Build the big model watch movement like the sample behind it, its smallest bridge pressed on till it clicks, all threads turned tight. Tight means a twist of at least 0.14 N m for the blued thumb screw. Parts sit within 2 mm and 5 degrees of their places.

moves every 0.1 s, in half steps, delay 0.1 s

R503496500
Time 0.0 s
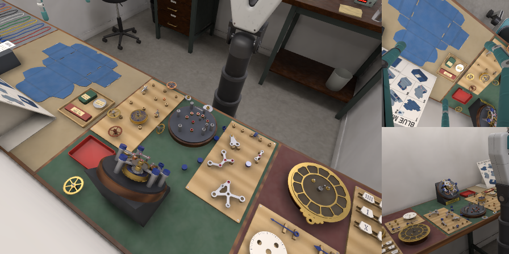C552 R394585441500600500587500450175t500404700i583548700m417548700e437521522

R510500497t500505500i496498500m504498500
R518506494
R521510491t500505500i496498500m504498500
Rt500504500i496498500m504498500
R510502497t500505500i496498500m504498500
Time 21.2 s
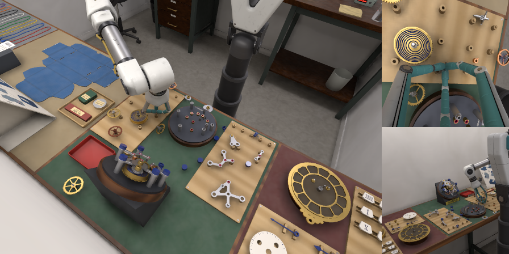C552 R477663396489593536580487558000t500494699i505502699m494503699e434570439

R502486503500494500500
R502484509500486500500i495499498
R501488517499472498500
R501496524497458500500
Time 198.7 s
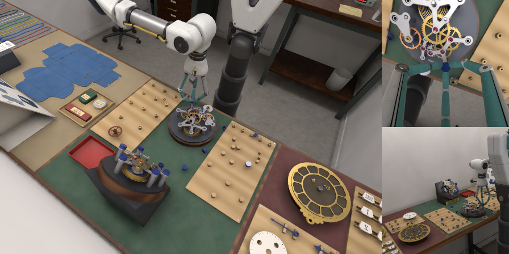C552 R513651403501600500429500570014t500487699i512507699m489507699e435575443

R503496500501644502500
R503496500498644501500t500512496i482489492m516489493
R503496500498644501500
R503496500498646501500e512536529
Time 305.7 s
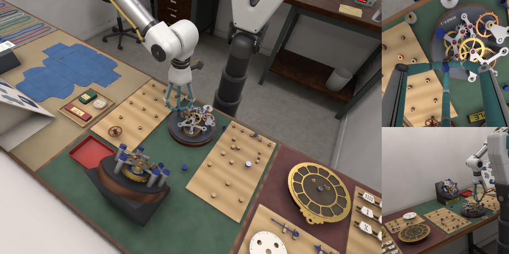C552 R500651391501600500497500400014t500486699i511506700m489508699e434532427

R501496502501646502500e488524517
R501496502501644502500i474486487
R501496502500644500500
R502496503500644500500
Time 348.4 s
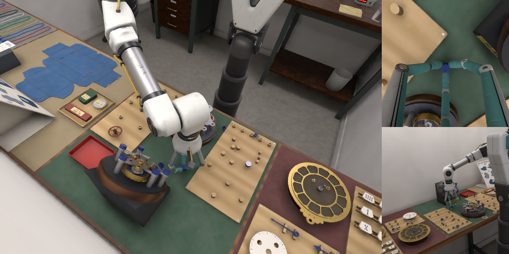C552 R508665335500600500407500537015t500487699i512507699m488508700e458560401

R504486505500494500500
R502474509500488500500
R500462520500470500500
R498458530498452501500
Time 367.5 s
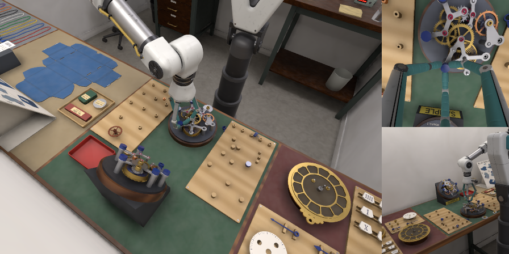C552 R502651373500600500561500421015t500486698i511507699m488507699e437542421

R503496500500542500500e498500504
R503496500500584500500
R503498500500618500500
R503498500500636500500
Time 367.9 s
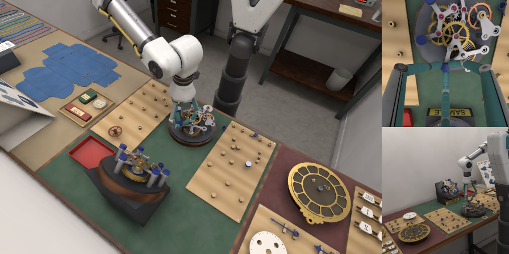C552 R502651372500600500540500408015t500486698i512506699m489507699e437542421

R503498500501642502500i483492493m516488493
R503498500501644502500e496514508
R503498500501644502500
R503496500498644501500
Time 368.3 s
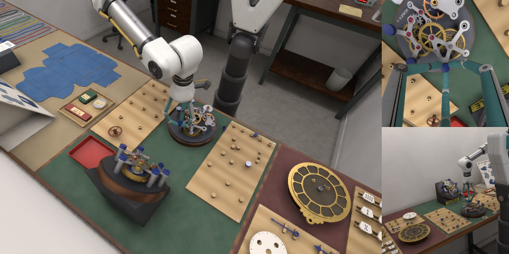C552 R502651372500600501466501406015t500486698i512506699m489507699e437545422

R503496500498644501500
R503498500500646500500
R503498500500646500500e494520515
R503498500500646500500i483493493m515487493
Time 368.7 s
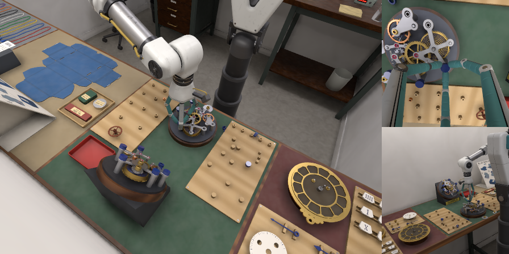C552 R502651372500600500410500456015t500486698i512506699m488507699e437548423

R503496500500644500500
R503498500500644500500e495520514
R504498502500644500500
R504498502500644500500
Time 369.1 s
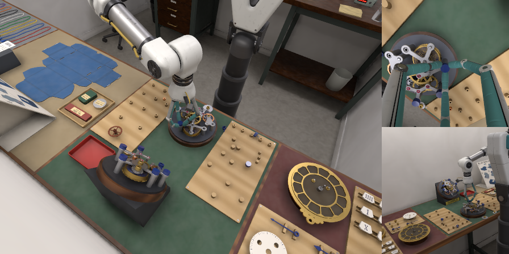C552 R502651372501600500405500532015t500486698i511507699m488506699e436551425

R504498502500644500500e497518512
R503496500500646500500
R503496500500646500500t500513495i481490492m519487491
R503498500500646500500t500511497i484492494m517488493
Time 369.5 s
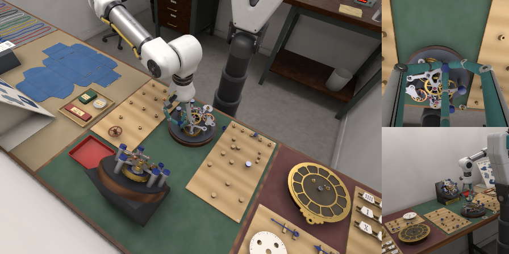C552 R502651372501600500455500589015t500486698i511507699m488507699e436554426

R504498499501644502500
R504496499501644502500e500524510
R504498499501644502500t500512496i482491493m517487492
R504498499500644500500i483492494m516487493
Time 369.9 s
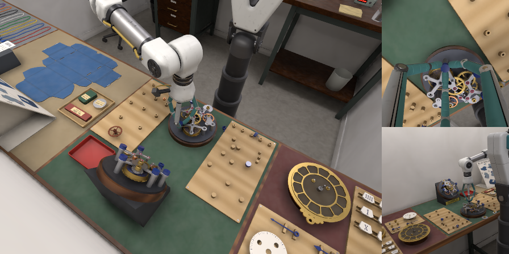C552 R502651373500600500531500595015t500486699i511507699m488507699e436558427

R503498500500646500500t500513495i480490492m518486491e498520514
R503498500498646501500t500515494i478489491m520485490
R503496500500646500500t500517494i476488490m523483489
R503496500500644500500t500511496i483492493m516487493
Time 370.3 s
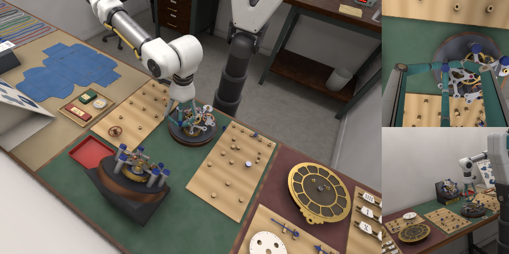C552 R502651373500600500589500546014t500486698i511507699m488507699e436562429

R503496500500644500500t500513496i481491492m518486492
R503496500500638500500t500508497i487494495m512490495e503524513
R503496500500612500500t500503499i496498498m504497498
R502496499500578500500t500499500i501500500m500501500
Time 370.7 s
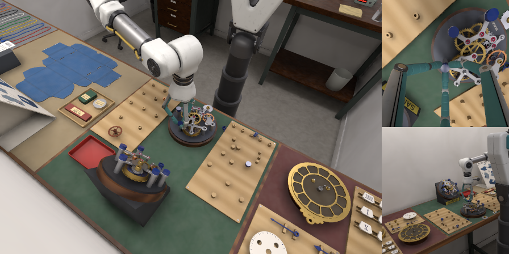C552 R502651373500600500596500472015t500486698i511507699m488507699e437566431

Ri501501500m499501500
R503498500501520502500t500499500i501501500m498500500
Rt500498500i501502500m498500500
hold
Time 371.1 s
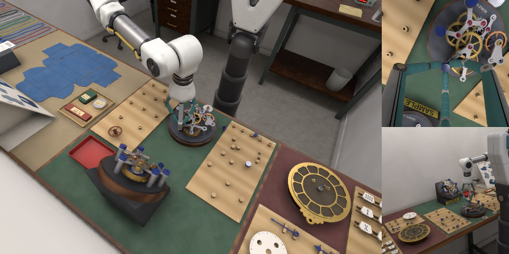C552 R502651372500600500586500449019t500484699i514508699m486508700e437568431

Rm499501500
Ri502501500m498501500
R503498500500492500500t500499501m498501500
R503498500500456500500
R503496500500414500500
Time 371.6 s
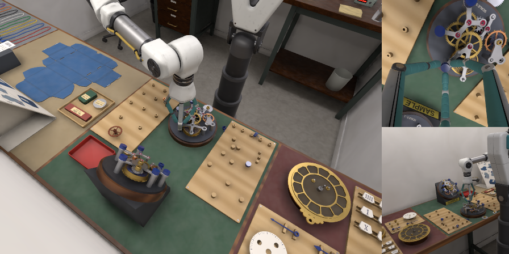C552 R502651372500600500586500449024t500482699i516510699m484509700e437568431

R503496500500382500500t500499500
R504496502500366500500e491468494
R504496502500360500500
R503494500500356500500
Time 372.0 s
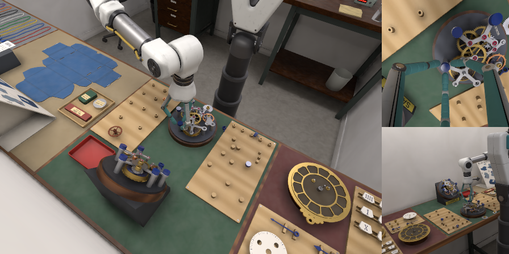C552 R502651372500600500600500498026t500481700i516510700m483509700e437565430

R501496502500356500500
R501496502500356500500
R501496502500356500500e495474496
R503496500500354500500
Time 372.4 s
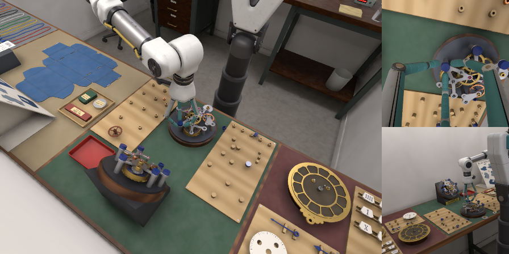C552 R502651372500600500573500569026t500481699i516510700m483509700e436560428

R503498500500354500500
R503498500500356500500e495474496
R502498503500356500500
R503498500499356498500
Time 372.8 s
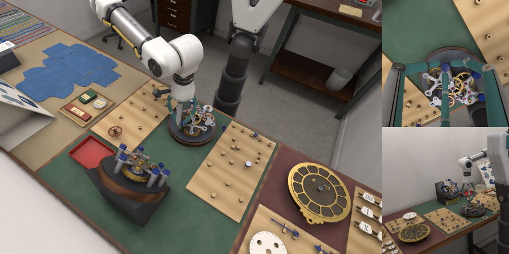C552 R502651372500600500503500600026t500481699i516510700m483509700e436557427

R504498502500356500500
R503498500500356500500e498474494
R503498500500356500500
R503498500500354500500
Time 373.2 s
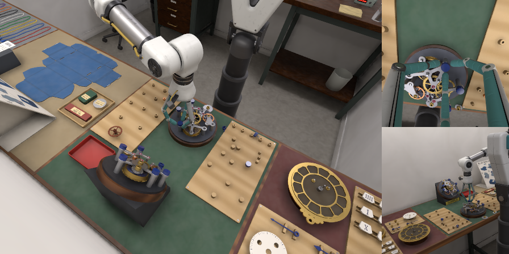C552 R502651372500600500433500574026t500481699i516510700m483509700e436553425

R503498500500354500500
R503498500500356500500
R503498500500356500500e499478496
R503498500500356500500
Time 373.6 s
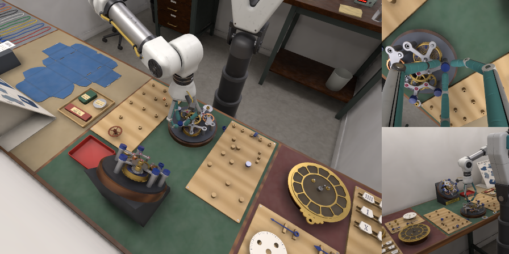C552 R502651372500600500400500505026t500481699i516510700m483509700e436550424

R503498500500356500500
R503498500500356500500
R501498502500356500500
R503498500500354500500e499482498
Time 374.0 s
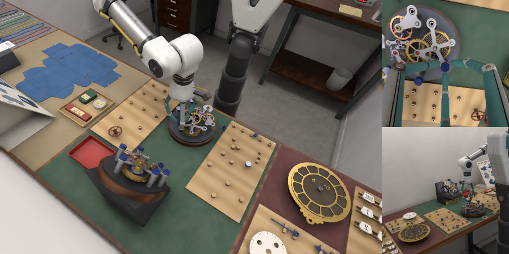C552 R502651372500600500425500434026t500481699i516510700m483509700e437547423

R503498500500354500500
R504500502500356500500
R504502502500356500500
R504502502500362500500t500503500i498498500m503499500e502480493
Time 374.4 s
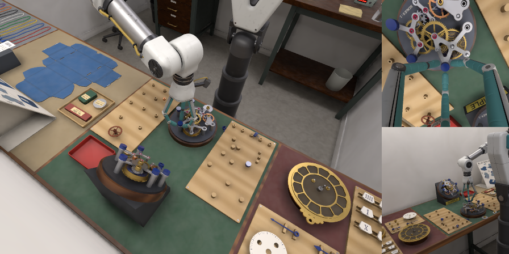C552 R502651372500600500494500400026t500481699i516510700m483509700e437544422

R501500502500388500500t500505500i496497500m505498500
R503500500500422500500t500505500m505498500
R503500500500458500500t500505500i495498500m505497500
R503498500500480500500t500501499i499499499m502499499
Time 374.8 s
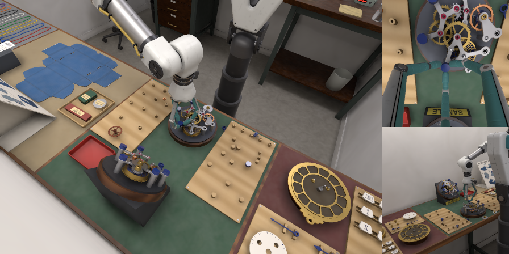C552 R502651372500600500555500416018t500484700i514508700m487508700e438541420

Rt500508497i490494496m511494495
Rt500514494i482489492m519490491
R503498500t500514495i483490493m518490492
Rm517491493
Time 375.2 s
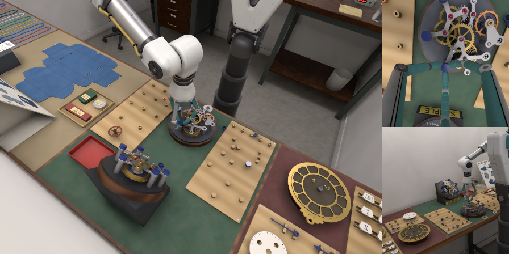C552 R502651372500600500562500421015t500486699i512507699m488506699e438541420

R503498500498508501500t500512496
R503498500498544501500m518491493
R503496500500586500500
R503496500500618500500
R503496500500634500500
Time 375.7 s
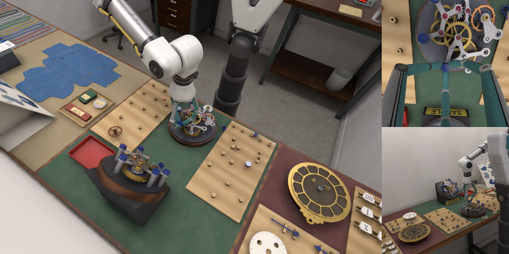C552 R502651372500600500547500412015t500486699i513506699m489507699e437542421

R503496500501640502500
R503496500500644500500
R503498500500646500500i482492493m516490493e494516512
R503496500500646500500
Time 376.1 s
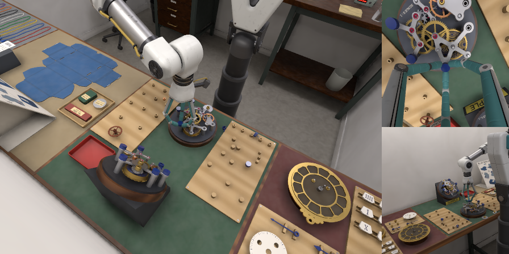C552 R502651372500600500476500403015t500486699i513506699m489507699e437545422

R503496500500644500500
R503496500500644500500
R503496500500644500500
R503496500500646500500e496514511
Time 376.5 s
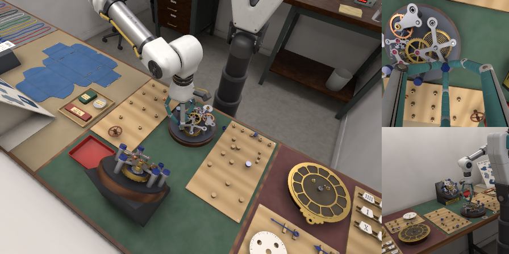C552 R502651373500600500415500448015t500486699i512506699m489507699e436548423

R503496500500646500500
R503496500500644500500
R503496500500644500500
R503496500500644500500i482493493
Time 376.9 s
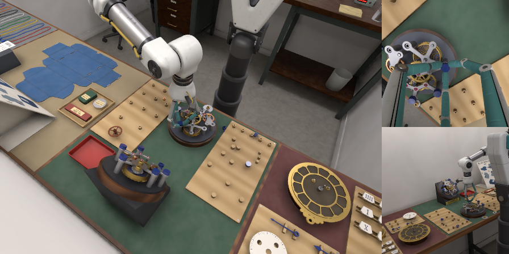C552 R502651373501600500403500523015t500486699i512506699m489507699e436551425

R503496500501646502500
R503496500501646502500e499522511
R503496500500646500500
R503496500500644500500
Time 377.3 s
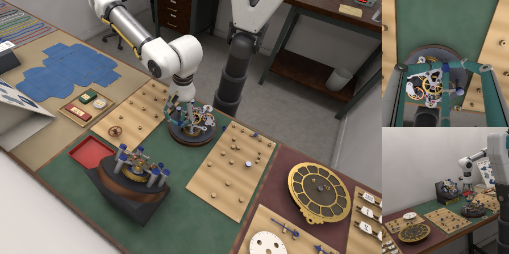C552 R502651372500600500447500585015t500486699i512507699m488507699e436555426

R503496500500644500500e497516512
R503496500500644500500
R503496500500644500500
R503496500500644500500
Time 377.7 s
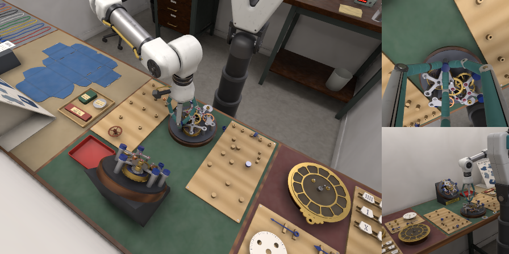C552 R502652372501600500521500598015t500487699i512507699m488507699e436558428

R503496500500644500500
R503496500501646502500
R503496500501646502500e501524512
R503496500500646500500
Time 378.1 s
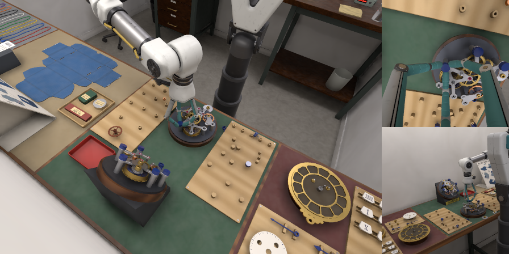C552 R502652372500600500584500555015t500487698i512507699m489507699e436562429

R503496500500644500500
R503496500500638500500t500509497i485495495m512491495
R504496502500612500500t500503499i493501498m503496498
R506496501500578500500t500499500i498505500m499499500e500510507
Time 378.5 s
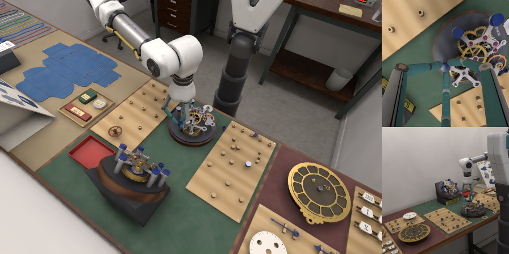C552 R502652372500600500598500481015t500487698i515502699m489509699e437566431

R506496501t500498500i499506500m498499500
R504496499500520500500t500497500i500505500m499500500
Rt500498500i501503500m498501500
Ri501502500
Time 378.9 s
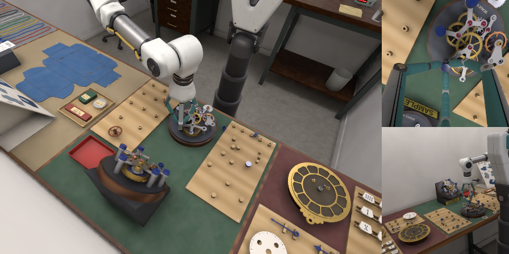C552 R502651372500600500586500449019t500484699i515507699m487508699e437568431

Rt500499500i502501500m498501500
Rt500499500i501501500
R503498500498492501500t500498500m498500500
R503498500498456501500t500498501
R503498500498414501500m499500500
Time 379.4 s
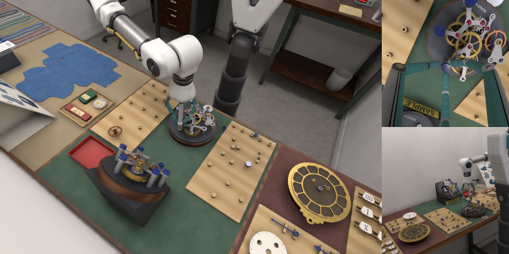C552 R502651372500600500586500449024t500482699i516509699m484510699e437568431

R504498502500382500500
R504496502500366500500
R504496502500360500500e492468493
R503494500500356500500
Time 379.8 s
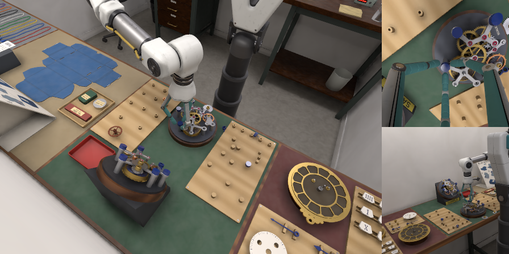C552 R502651372500600500600500498026t500480700i516509699m483509699e437565431

R501496502500356500500
R503496500500356500500
R501498502500356500500
R503496500498354501500e497472492
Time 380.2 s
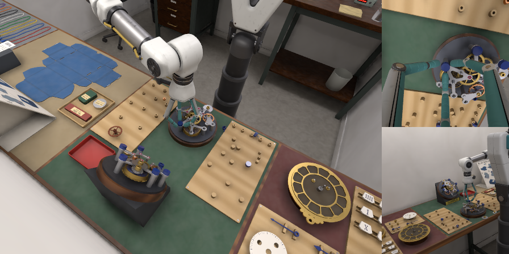C552 R502651372501600500573500569026t500480700i516509699m483509699e436560429

R503498500498354501500
R503496500498356501500
R504498502500356500500
R503498500500356500500
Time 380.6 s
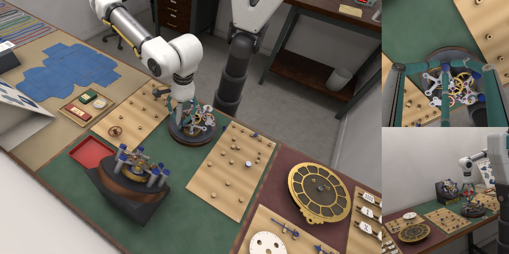C552 R502651372500600500503500600026t500480700i516509699m483509699e436557427

R501498502500356500500e500474493
R503498500500356500500
R503498500500356500500
R503498500500354500500
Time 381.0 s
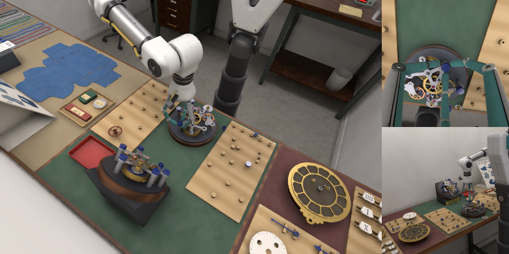C552 R502651372500600500433500574026t500480700i516509699m483509699e436553426

R503498500500354500500
R503498500500356500500
R503498500500356500500e499480496
R503498500500356500500
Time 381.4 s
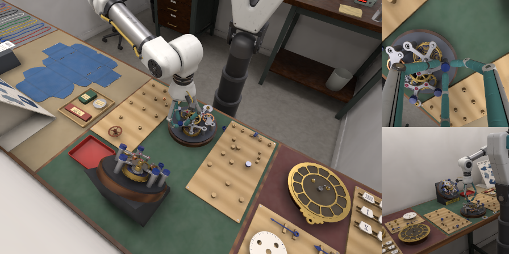C552 R502651372500600501400500505026t500480700i516509699m483509699e436550424

R504498502500356500500
R501498502500356500500e501476494
R501498502500356500500
R503500500500356500500
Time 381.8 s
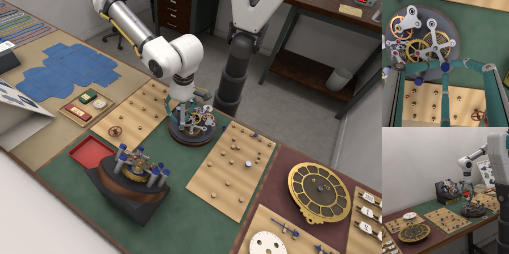C552 R502651372500600500425500434026t500480700i516509699m483509699e437547423

R503500500500354500500
R503500500500354500500
R503500500500354500500
R504500502500362500500t500503500i499499501m502499500
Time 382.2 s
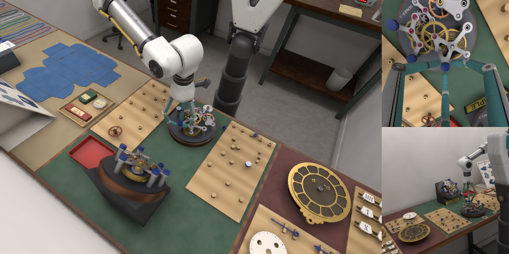C552 R502651372500600500493500400026t500480700i516509699m483509699e437544421

R503500500500390500500t500505500i497498501m504498500e502486496
R503500500500424500500t500505500i496498500m504498500
R503500500500458500500t500505500i495497500m504498500
R503500500500480500500t500501500i495497500m504498500
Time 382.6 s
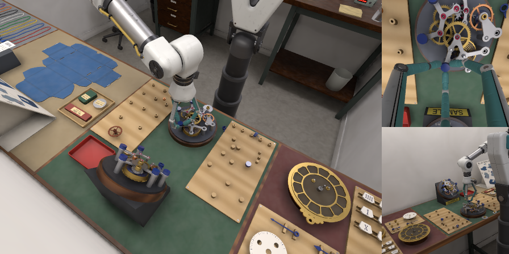C552 R502651372500600500554500416019t500484700i514508700m487508699e438542420

Rt500503499i498498499m502499499
Rt500510497i490494496m510494496
R501500502t500517493i482489491m519490491
Rt500521492i476485489m524487489
